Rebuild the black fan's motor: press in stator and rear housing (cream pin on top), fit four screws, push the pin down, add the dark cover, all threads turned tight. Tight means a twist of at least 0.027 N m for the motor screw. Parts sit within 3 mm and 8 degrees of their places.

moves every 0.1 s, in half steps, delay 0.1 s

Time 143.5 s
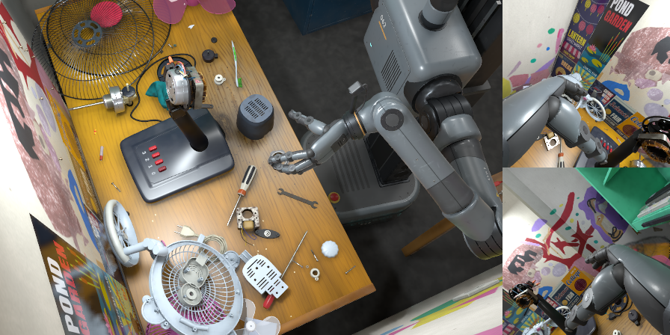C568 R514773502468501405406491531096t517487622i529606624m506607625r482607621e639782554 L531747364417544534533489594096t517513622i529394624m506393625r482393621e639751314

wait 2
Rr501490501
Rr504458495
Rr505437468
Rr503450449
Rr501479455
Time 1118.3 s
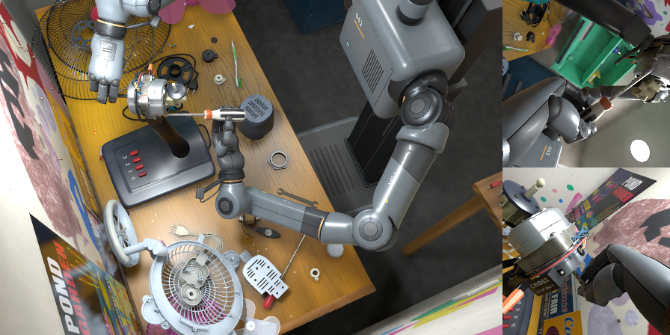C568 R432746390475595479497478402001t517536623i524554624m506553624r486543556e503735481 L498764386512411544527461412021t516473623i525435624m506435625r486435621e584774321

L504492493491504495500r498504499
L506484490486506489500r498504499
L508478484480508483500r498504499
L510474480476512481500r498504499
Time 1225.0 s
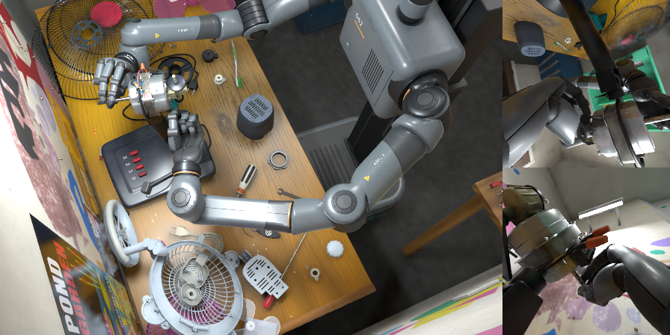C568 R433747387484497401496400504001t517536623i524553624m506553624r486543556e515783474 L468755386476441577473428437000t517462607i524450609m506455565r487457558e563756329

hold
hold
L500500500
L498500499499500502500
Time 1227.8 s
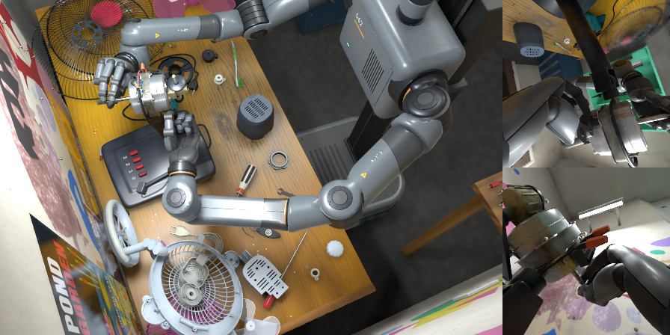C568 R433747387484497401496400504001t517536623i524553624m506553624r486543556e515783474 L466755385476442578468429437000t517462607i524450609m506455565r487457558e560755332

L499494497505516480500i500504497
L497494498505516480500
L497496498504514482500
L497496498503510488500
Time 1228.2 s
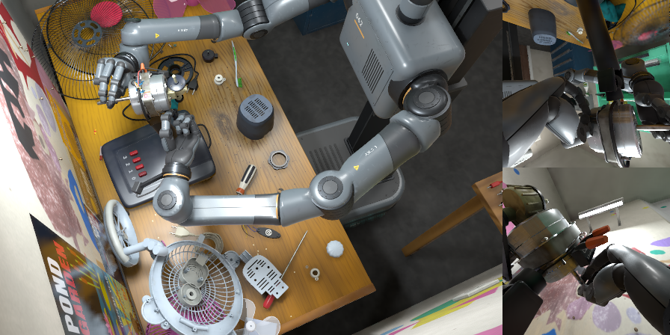C568 R433747387484497401496400504001t517536623i524553624m506553624r486543556e515783474 L466754385476443578451437439000t517462607i524450609m506455565r487457558e554755338

L494498499502506492500
L496498500
hold
L502498501500500500500
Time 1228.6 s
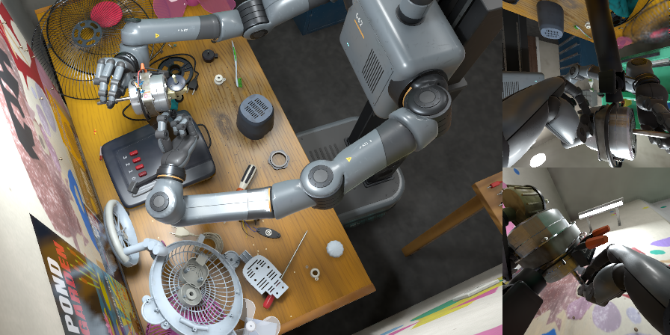C568 R433747387484496401496400504001t517536623i524553624m506553624r486543556e515783474 L465753384476443579445441441000t517462607i524450609m506455565r487457558e552756342

hold
L500500500t501498500
L497500501
L497500501m500501501r500501501
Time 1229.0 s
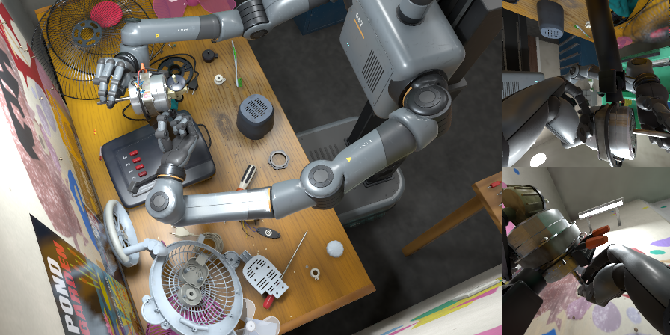C568 R433747387484496401496400504001t517536623i524553624m506553624r486543556e515783474 L465753384476443579445441441000t517462607i524450609m506455565r487457558e551756342

L495500501t500499500i500503498
L496500500m500501502r500501502
L495500501m500500502
Rt503532484i500491496 Lm500500502
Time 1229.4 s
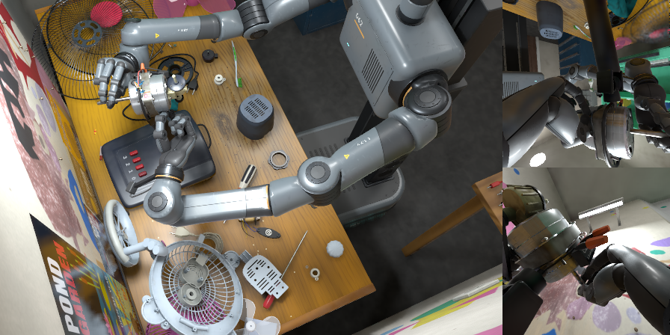C568 R433747387484496401497400504001t517536623i524553624m506553624r486543556e515783474 L464754384476443579445441441000t517462607i524450609m506456567r487459560e550756345

Lr500500501
L500500500
hold
hold
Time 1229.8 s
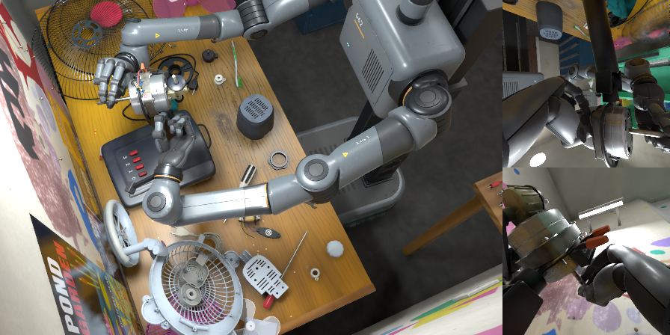C568 R433747387484497401496400504001t516536623i524553624m506553624r486543556e515783474 L463754384475443579445441440000t517462607i524450609m506456568r487459561e550756345

L499498502
hold
L499500502
L499500502
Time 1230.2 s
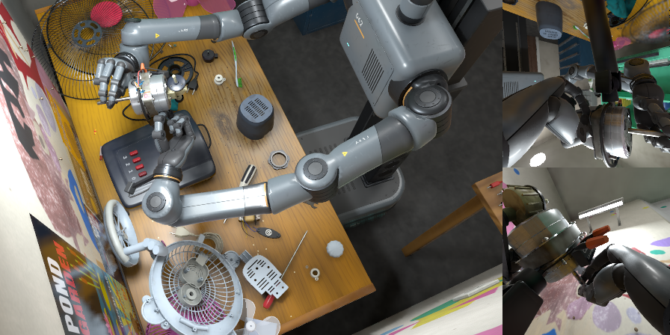C568 R433747387484497401496400504001t516536623i524554624m506553624r486543556e515783474 L463754384476443579445441441000t517462607i524450609m506456568r487459561e549756346

hold
hold
L501500503499496506500i500502499
L501500503497492512500i500501500
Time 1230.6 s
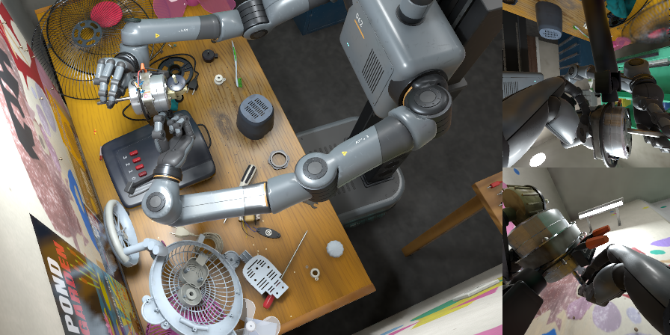C568 R433747387484497401496400504001t516536623i524553624m506553624r486543556e515783474 L463754384476443579446441440000t517461607i524450609m506456568r487459561e550756345

L500500500496486518500t500501500i500499500
L500500500495484523500t500502500i500498500
L502500501493482524500t500503500i500498500
L501500503494484522500t500503500i500497500e531492465
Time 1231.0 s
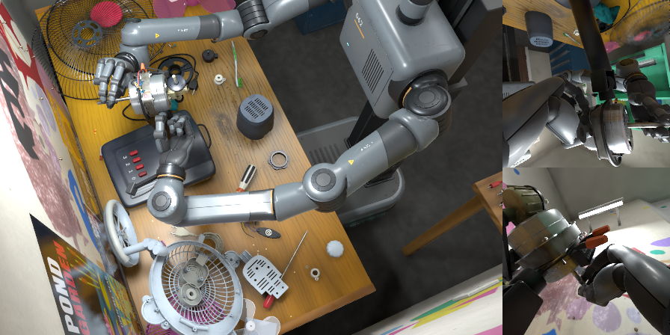C568 R433747387484497401496400504001t516536623i524553624m506553624r486543556e515783474 L463754384476442578462432437000t517463607i524448609m506456568r487459561e555756337

L502498501495490516500t500506500i501492500m500500502r500501502
L501500503498496508500t501504500m500500504r500501504
L499500502499498502500m500500505r500501504
Li500498500m500500504r500500503
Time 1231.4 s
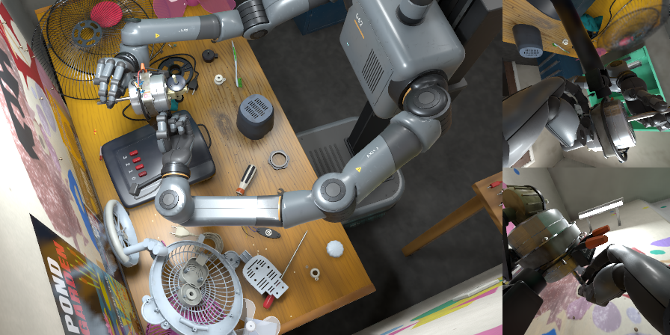C568 R433747387484497401496400504001t516536623i524554624m506553624r486543556e515783474 L463754384477442578473427437003t517468607i525441609m506456571r487460564e558755334

Lr500500502
hold
Lm500500501r500500501
L502502497
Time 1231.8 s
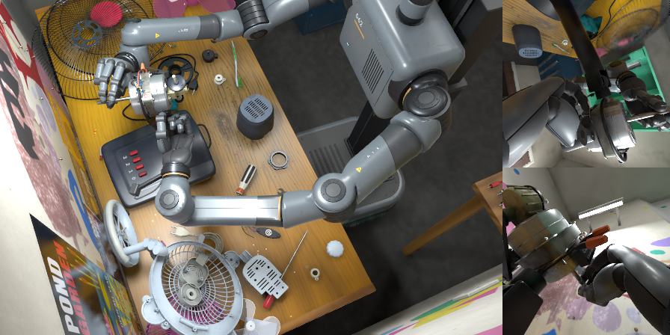C568 R433747387484497401496400504001t516536623i524554624m506553624r486543556e515783474 L463754384476442578473427437004t517468607i525440609m506456574r487460566e558755334

L504504493
L505508489
L506508490
L510508492506504494500
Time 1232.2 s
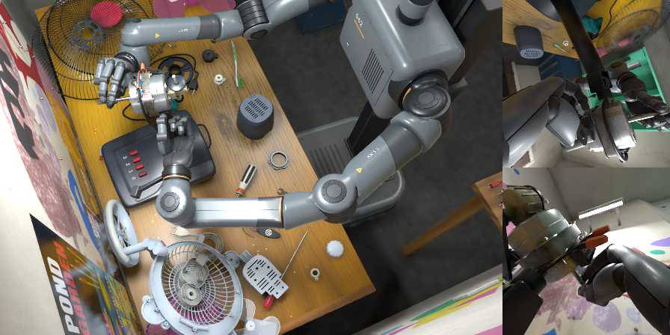C568 R433747387484497401496400504001t516536623i524554624m506553624r486543556e515783474 L464755382476442578473427437004t517468607i525440609m506456575r487460567e558756333

Rt505532484m500484491 L515506495510510487500
L516504500512514484500
L517500506512514484500
L511498505506508490500
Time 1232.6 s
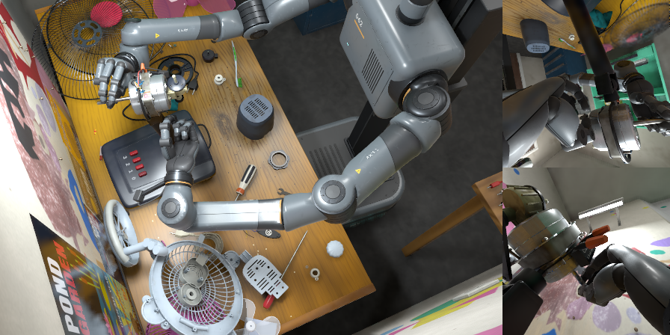C568 R433747387484497401496400504001t517536623i524554624m506553624r486543556e515783474 L466756382476439575461435435004t518468607i525440609m506456575r487460567e558758334

hold
hold
hold
L509498505507506492500t500495500i500505500
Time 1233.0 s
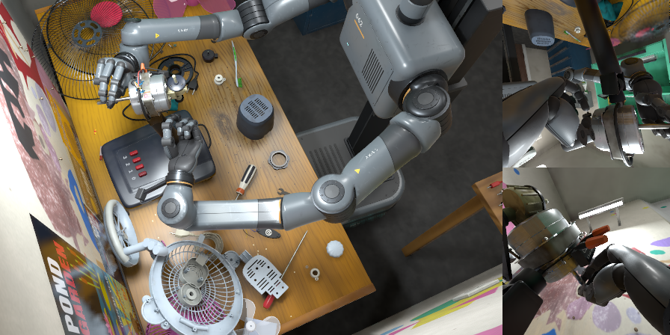C568 R433747387484496401497400504001t517536623i524554624m506553624r486543556e515783474 L467756382476438575458437435004t518468607i525440609m506456575r487460567e558758334

L514496508511512486500
L509496508i500505500
L501494505t500497500i500505500
L499494506t500497500i500505500
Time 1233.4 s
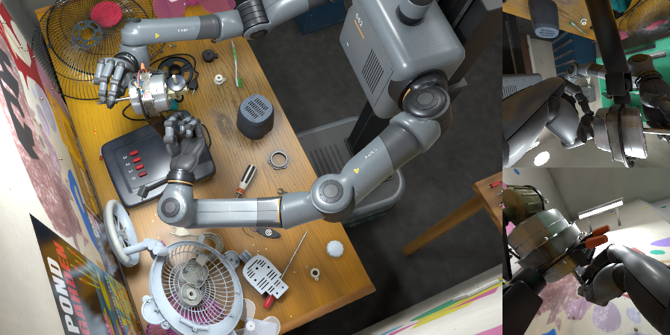C568 R433747387484496401497400504001t517536623i524554624m506553624r486543556e515783474 L469755383475436573451443434000t518464607i525445609m506456575r487460567e558759335

L498494508t500497500
L496494507t500496500
L494492506t500496500
L495494504t500499499i500503498m500500499
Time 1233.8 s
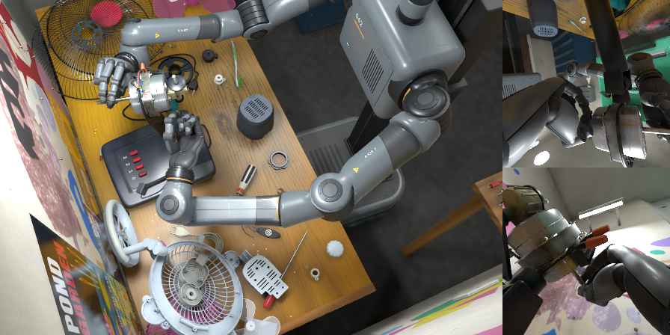C568 R433747387484496401497400504001t517536623i524554624m506553624r486543556e515783474 L468754384476436573451443434000t517460608i524449610m506456575r487460567e557758336

L496496502t501499499m500500497r500500498
Lr500500497
L499498502m500500497r500500497
Lt500498499m500500497r500500497
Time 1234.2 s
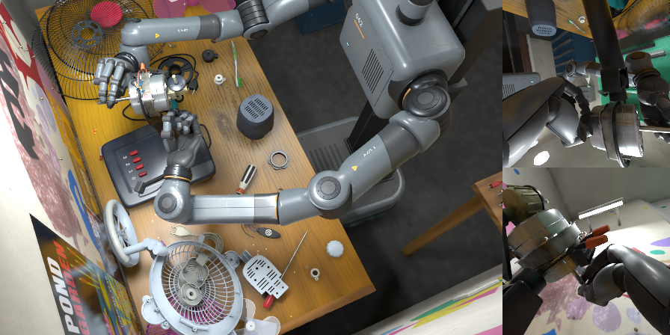C568 R433747387484496401497400504001t517536623i524554624m506553624r486543556e515783474 L467754384476436573451443434000t518461608i524449609m506456572r487460564e556758337

Lr500499498
hold
L499500502m500500499
L497500501r500500499
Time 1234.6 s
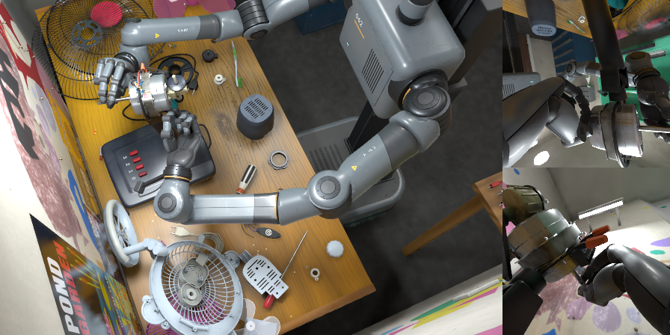C568 R433747387484496401497400504001t517536623i524554624m506553624r486543556e515783474 L467754385476436573451443434000t517460607i524449609m506456570r487459562e556758337

L497500501
hold
L498500499
L498498499
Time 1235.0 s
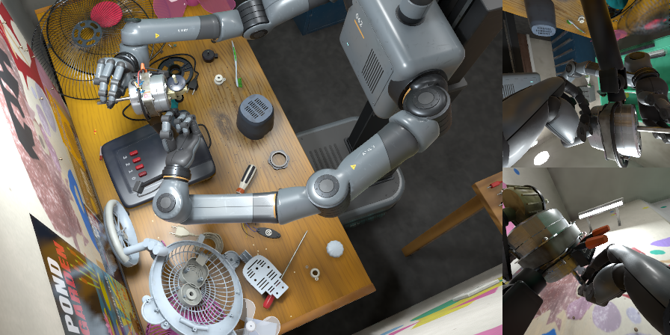C568 R433747387484496401497400504001t517536623i524554624m506553624r486543556e515783474 L467754385476436573451443434000t517460607i524449609m506456569r487459561e555758338

hold
Li500503498
hold
hold
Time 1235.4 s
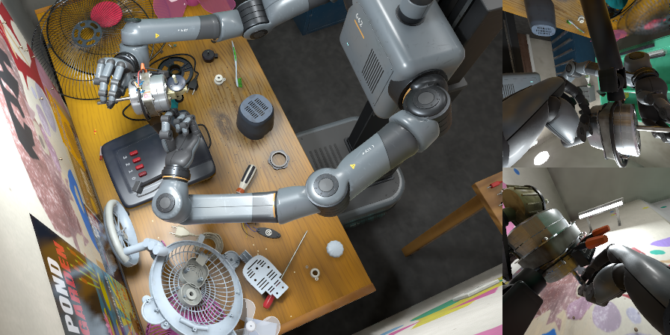C568 R433747387484496401497400504001t517536623i524554624m506553624r486543556e515783474 L466754384476436573451443434000t517460607i524449609m506456569r487459561e555758338

hold
hold
hold
L498498499
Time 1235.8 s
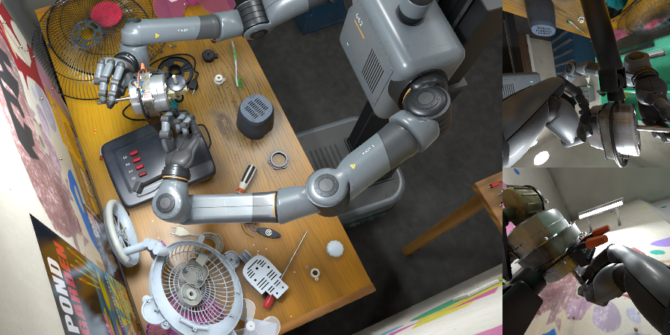C568 R433747387484496401497400504001t517536623i524554624m506553624r486543556e515783474 L466754384476436573451443434000t517460607i524449609m506456569r487459561e555758338

Lt500499499i500503499
hold
L498500499
Lt501498499
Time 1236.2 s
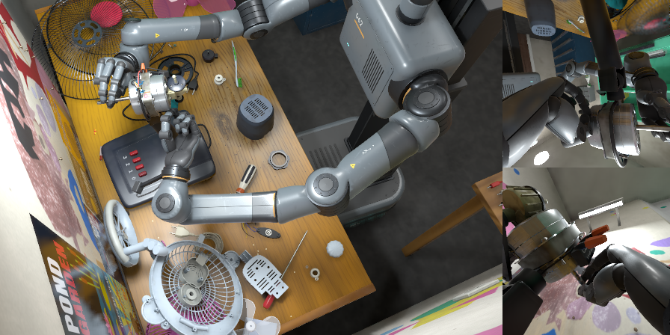C568 R433747387484496401497400504001t517536623i524553624m506553624r486543556e515783474 L466753384476436573451443434000t517461607i524449609m506456569r487459561e555758338

hold
hold
hold
L500500500
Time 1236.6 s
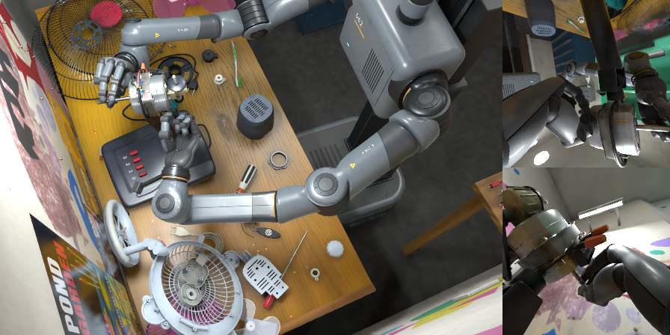C568 R433747387484496401497400504001t517536623i524553624m506553624r486543556e515783474 L466753384476436573451443434000t517461607i524449609m506456569r487459561e555758338

hold
L503498499
hold
Li500503498
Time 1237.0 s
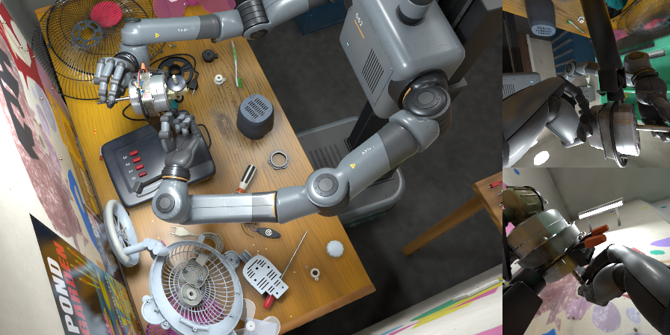C568 R433747387484496401497400504001t517536623i524553624m506553624r486543556e515783474 L467753384476436573451443434000t517461607i524450609m506456569r487459561e555758338

L500500500
hold
hold
hold
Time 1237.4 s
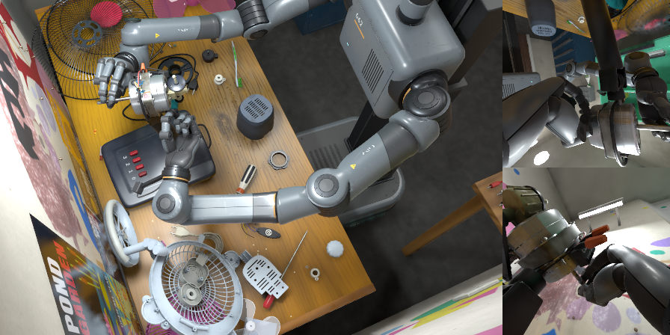C568 R433747387484496401497400504001t517536623i524553624m506553624r486543556e515783474 L467753384476436573451443434000t517461607i524450609m506456569r487459561e555758338

L499498502
Lt500499499
hold
L498498499i500502498
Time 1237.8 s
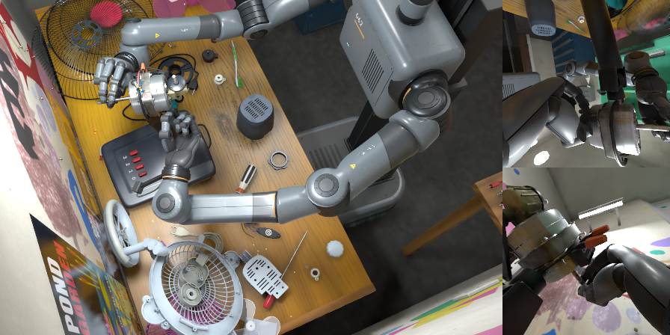C568 R433747387484496401497400504001t517536623i524553624m506553624r486543556e515783474 L466753384476436573451443434000t517461607i524450609m506456569r487459561e555758338

hold
hold
L496500500
Lt501498500i500504499
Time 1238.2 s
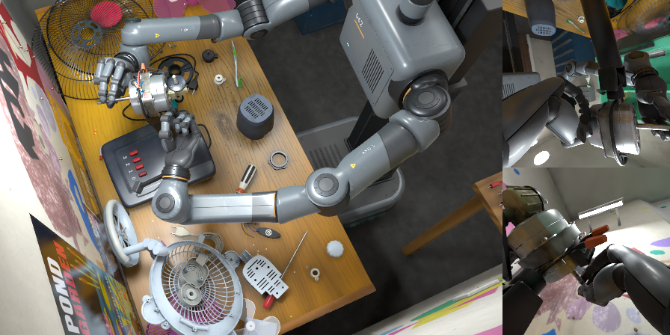C568 R433747387484496401497400504001t516536623i524553624m506553624r486543556e515783474 L466753384476436573451443434000t517461607i524449609m506456569r487459561e555758338

L498500499501500498500
Lt501496499i499507497
Lt501498499i500504497m500500498r500499499
Lm500500499r500500499
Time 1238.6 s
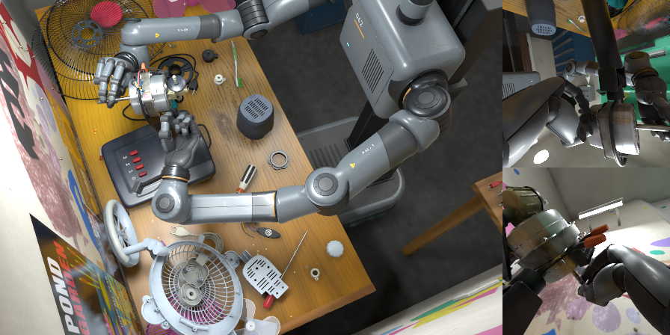C568 R433747387484496401497400504000t516536623i524553624m506553624r486543556e515783474 L466753384475436573450444434000t517460607i524449610m506456569r487459561e555758338

Li500504498r500500501
L500500500m500500501r500500501
L502500501
L502498501
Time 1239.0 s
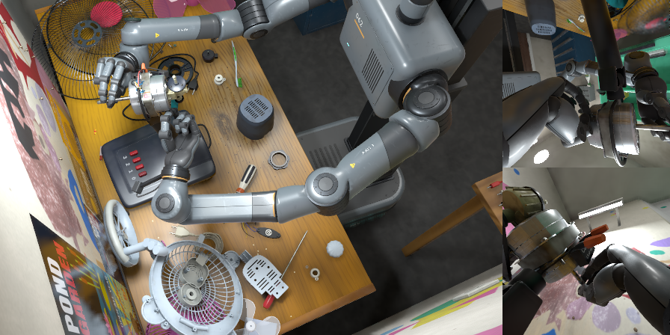C568 R433747387484496401497400504000t516536623i524553624m506553624r486543556e515783474 L466753384475436573450444434000t517460607i524449609m506456568r487459561e555758338

hold
Lt500499499i500503498
Li500502498
hold
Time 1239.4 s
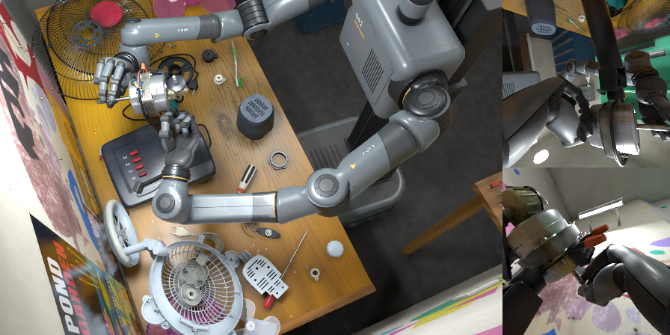C568 R433747387484496401497400504000t517536623i524553624m506553624r486543556e515783474 L466753384475436573450444434000t517461607i524450609m506456569r487459561e555758338

hold
L503500499
L504500500
Li500501499
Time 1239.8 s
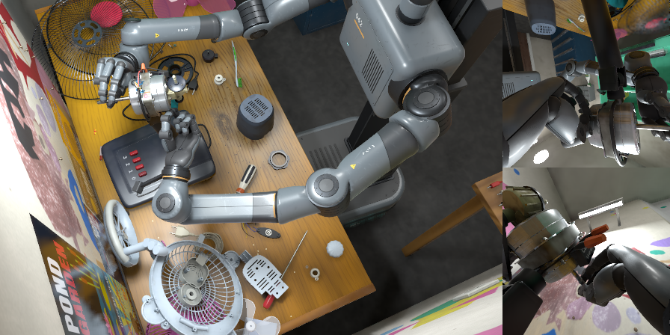C568 R433747387484496401497400504000t517537623i524553624m506554624r486543556e515783474 L467753384475436573450444434000t517461607i524450609m506456569r487459561e555758337

hold
hold
L501498503
Li500502499
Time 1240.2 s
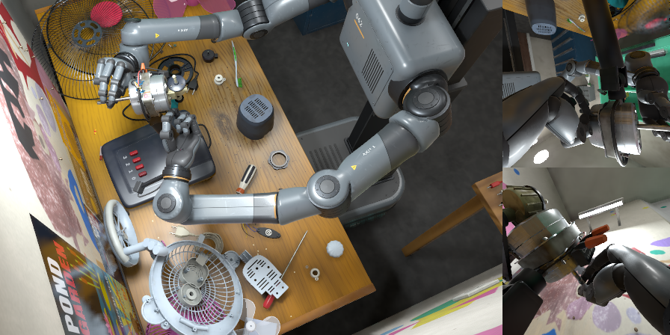C568 R433747387484496401497400504000t517537623i524553624m506554624r486543556e515783474 L467753384475436573450444434000t517461607i524449609m506456569r487459561e556758337

hold
hold
L499500502
L498504503
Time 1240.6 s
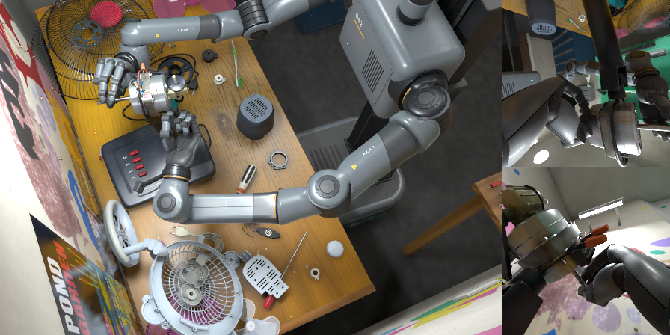C568 R433747387484496401497400504000t517537623i524553624m506554624r486543556e515783474 L467753384475436573450444434000t517461607i524450609m506456569r487459561e555758337

hold
L499502502
L497500501
L497498501
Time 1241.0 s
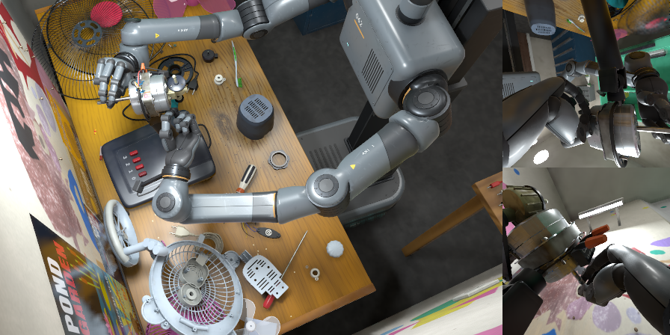C568 R433747387484496401497400504000t517537623i524553624m506554624r486543556e515783474 L466754385475436573450444434000t517461607i524450609m506456569r487459561e555758338

Lt501496498i500505497
L498498499t501496499m500500498r500500498
Lt501497500i500504498
Lm500499498
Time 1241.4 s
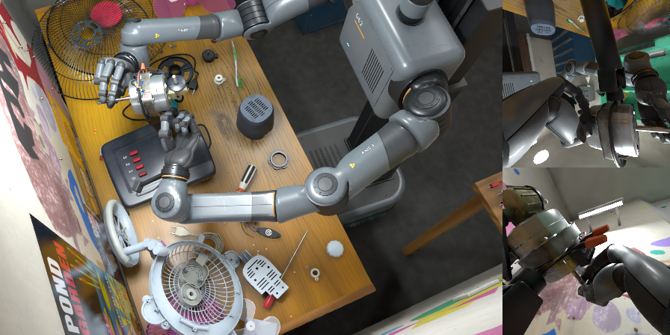C568 R433747387484496401497400504000t517537623i524553624m506554624r486543556e515783474 L466753385475436573450444434000t517460607i524450609m506456568r487458560e554758339

Lt501496499i499505497m500499498r500499498
Lt501496498i499506496m500499498
Lt502495497i500507495m500500498r500499498
L500498500t502494497i500508495
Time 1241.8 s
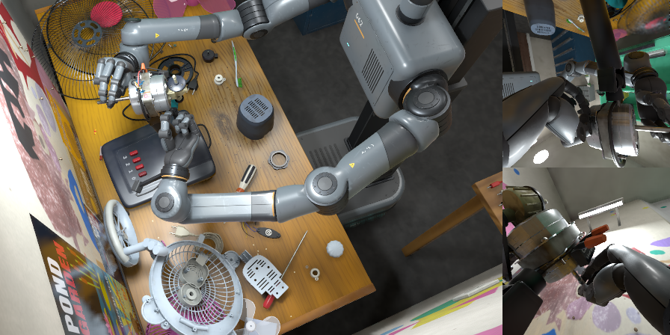C568 R433747387484496401497400504000t517537623i524553624m506554624r486543556e515783474 L466753385475436573450444434000t517460607i524449609m506455565r487458558e554758339

Lm500500499
L499498497
L499498497
L501498498
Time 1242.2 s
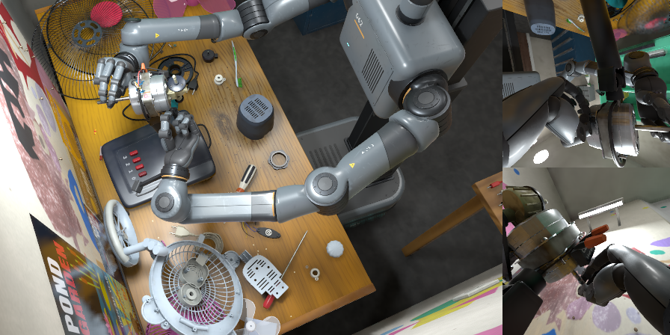C568 R433747387484496401497400504000t516537623i524553624m506554624r486543556e515783474 L466753384475436573450444434000t517460607i524449609m506455564r486457557e554758339

L501496498
hold
L499498497
hold
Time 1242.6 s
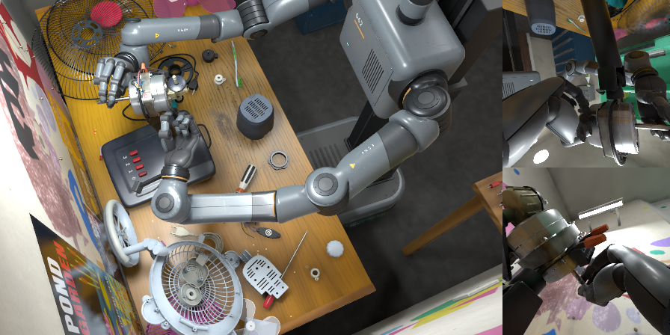C568 R433747387484496401497400504000t517537623i524553624m506554624r486543556e515783474 L466753384475436573450444434000t517460607i524449609m506455564r486457557e555758338

hold
hold
hold
hold
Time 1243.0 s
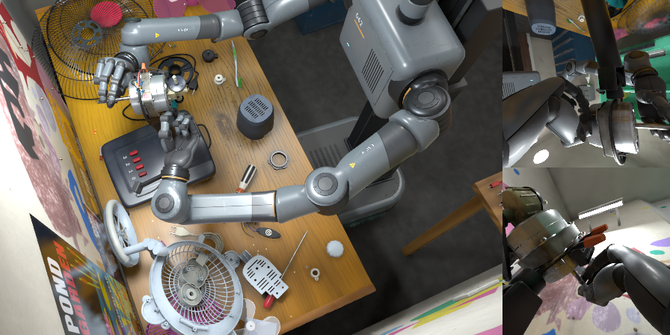C568 R433747387484496401497400504000t517537623i524553624m506554624r486543556e515783474 L466753384475436573450444434000t517460607i524449609m506455564r486457557e555758338

L501498498
L499496497
hold
Rt505532484i500492497m500483490 Lt502493497r500500499
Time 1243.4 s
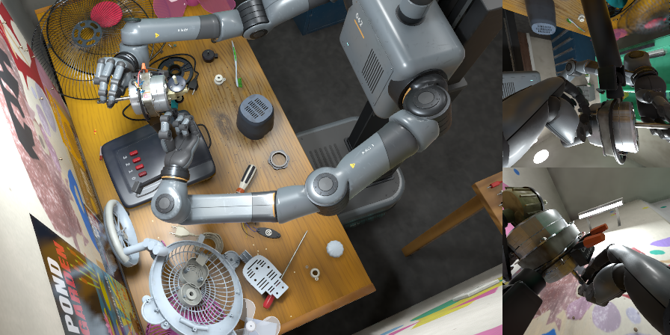C568 R433747387484496401497400504000t517537623i524553624m506554624r486543556e515783474 L466752384475436573450444434000t517460607i524450609m506455564r486457557e554758339

hold
hold
hold
L503500499
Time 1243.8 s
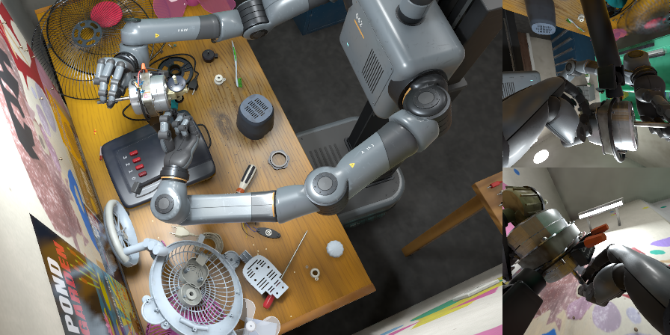C568 R433747387484496401497400504000t517537623i524553624m506554624r486543556e515783474 L466752384475436573450444434000t517460607i524450609m506455564r486457556e554758339

hold
Lt501498499i500504498m500499498r500499499
Lt501499499i500502498m500500501r500500501
Lm500501503r500501503
